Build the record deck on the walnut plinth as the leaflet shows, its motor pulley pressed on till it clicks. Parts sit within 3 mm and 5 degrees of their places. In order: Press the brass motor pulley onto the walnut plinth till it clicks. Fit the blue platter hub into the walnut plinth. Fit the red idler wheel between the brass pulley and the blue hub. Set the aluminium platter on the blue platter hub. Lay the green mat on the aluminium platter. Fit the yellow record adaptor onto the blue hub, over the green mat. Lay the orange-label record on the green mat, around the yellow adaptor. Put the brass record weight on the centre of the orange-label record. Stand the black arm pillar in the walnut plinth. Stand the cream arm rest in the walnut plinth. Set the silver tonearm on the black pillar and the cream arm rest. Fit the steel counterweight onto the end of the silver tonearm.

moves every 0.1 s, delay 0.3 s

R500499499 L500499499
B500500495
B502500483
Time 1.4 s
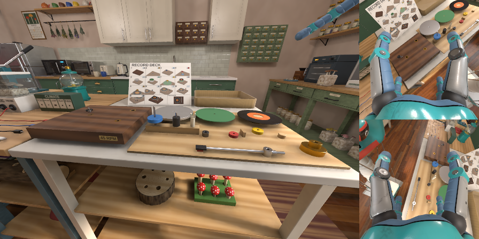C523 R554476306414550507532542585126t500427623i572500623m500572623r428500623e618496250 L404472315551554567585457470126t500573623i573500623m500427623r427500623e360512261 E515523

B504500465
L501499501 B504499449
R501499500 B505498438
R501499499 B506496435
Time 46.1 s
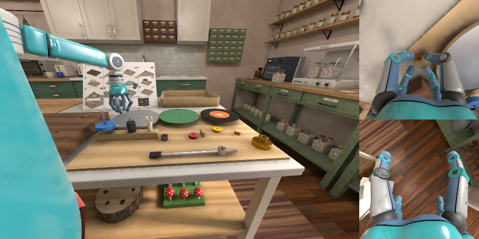C523 R629503216543587522523514404126t500427623i572500623m500572623r428500623e607482136 L429546395500600499599500511030t500521623i521500623m500478623r478500623e392479334 E547523

L500500499
hold
Li501500500
Lt500495500i495500500m500504500r504500500
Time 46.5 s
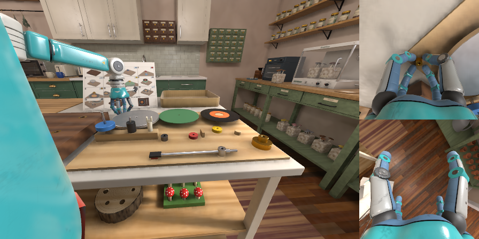C523 R629503216543587522523514404126t500427623i572500623m500572623r428500623e607482136 L428550395500600499599500511024t500518623i518500623m500482622r482500623e393481334 E547523

Lt500494500m500510500r511500500
Lt500494500i494500500m500505500r506500500
Lt500494499i494500499m500506499r506500499
Lt500497499i497500499m500502499
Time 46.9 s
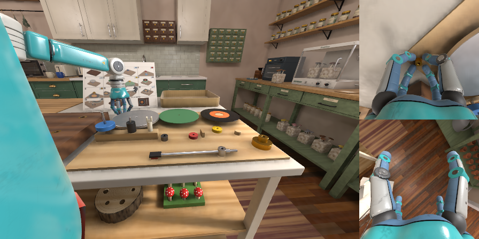C523 R629503216543587522523514404126t500427623i572500623m500572623r428500623e607482136 L429550395500600499599500511021t500517624i517500624m500482623r482500624e393481334 E547523

Lt500496498i494500497m500507497r507500497
Lt500493496i489500494m500512494r512500494
Lt500491495i487500493m500514492r514500492
L499497500m500513493
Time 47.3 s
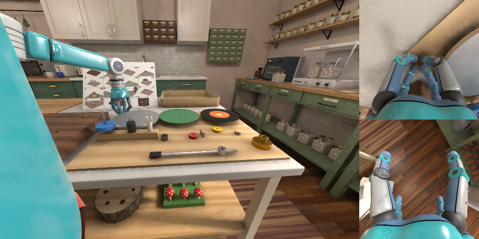C523 R629503216543587522523514404126t500427623i572500623m500572623r428500623e607482136 L429550395500600499599500511011t500512623i513500623m500488623r488500623e393481334 E547523

L499491500
L499484500501499500500r512500493
L498481501505499500500e493485495
L496480501509500501500e490480491
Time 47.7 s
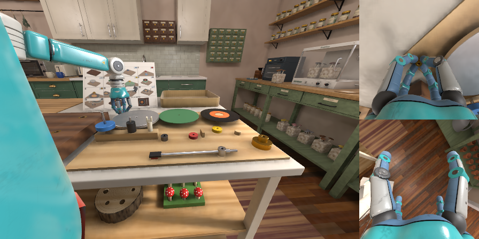C523 R629503216543587522523514404126t500427623i572500623m500572623r428500623e607482136 L428549395500600499599500511009t500511623i512500623m500489623r490500623e393481334 E547523

L494478501512500502500e490472490
L496476502515500502500e488477487
L497473502516500502500e484495484
L494469503517499502500e480506480
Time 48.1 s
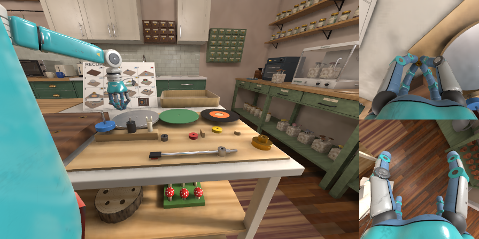C523 R629503216543587522523514404126t500427623i572500623m500572623r428500623e607482136 L427540396498599512599500511009t500511623i512500623m500489623r490500623e389471331 E547523

L492463505517499502500e482508481
L493459505516500503500
L495464505514500503500
L496473504511500502500
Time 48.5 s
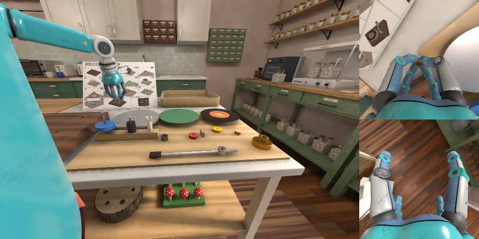C523 R629503216543587522523514404126t500427623i572500623m500572623r428500623e608482136 L426526398496593536599500511009t500511623i512500623m500489623r490500623e381470323 E547523

L496482502508500501500
L498488501505500501500
L499493500503500500500
L500497500501500500500
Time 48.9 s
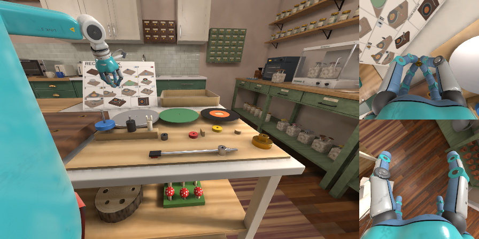C523 R629502216543587522523514404126t500427623i572500623m500572623r428500623e608482136 L424514400494586551599500511009t500511623i512500623m500489623r490500623e378472320 E547523

hold
L500499500
hold
hold
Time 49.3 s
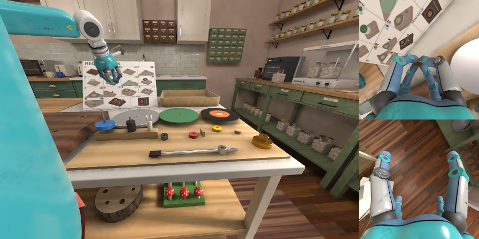C523 R629502216543587522523514404126t500427623i572500623m500572623r428500623e608482136 L424512400493584554599501511009t500511623i512500623m500489623r490500623e377473319 E547523

B498500505
B494500518
L498499499 B489500537
R498498499 L496499498 B485500551
R499498501 B484502555
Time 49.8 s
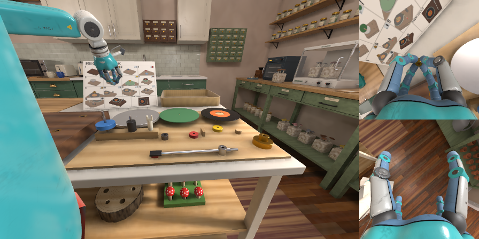C523 R629502216543588522523514404126t500427623i572500623m500572623r428500623e607482136 L424512400493584553599501511009t500511623i512500623m500489623r490500623e377473318 E547523

L500499500 B485502554
B489503546
B494504529
R501500500 L502499501i487500493m501513493r511500494 B498505520
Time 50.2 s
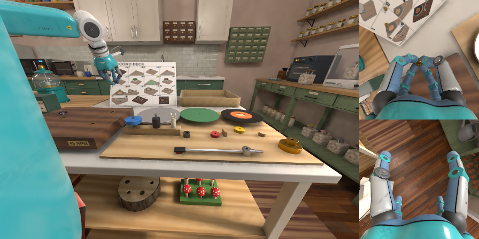C523 R629502217543587522523514404126t500427623i572500623m500572623r428500623e608482137 L423512400494584554599500511009t500511623i512500623m500489623r490500623e377473319 E547523

R501500500 Lm501513493 B500505528
Lm501513493 B500505542
L498499500m501513493 B500506551
R499499501 Lm501513493 B499507553
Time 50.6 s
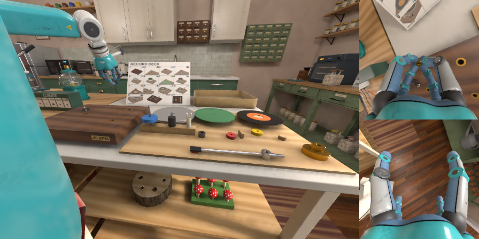C523 R629502216543587522523514404126t500427623i572500623m500572623r428500623e607482135 L424512400494584554599500511009t500511623i512500623m500489623r490500623e378473320 E547523

Lm501513493 B499508547
Lm502513493 B499509532
L501500500m502513493
R501499499 L502499500m502513493
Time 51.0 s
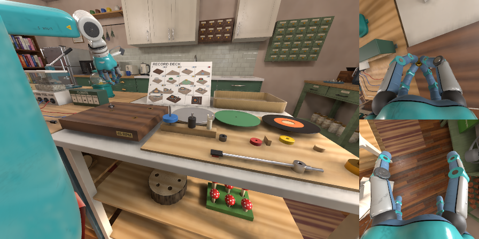C523 R629502216543587522523514404126t500427623i572500623m500572623r428500623e608482137 L423512400494584554599500511009t500511623i512500623m500489623r490500623e377473319 E547523

L501498499m502513493
R499498498 Lm502513493
Lm502513493
Lm502513493
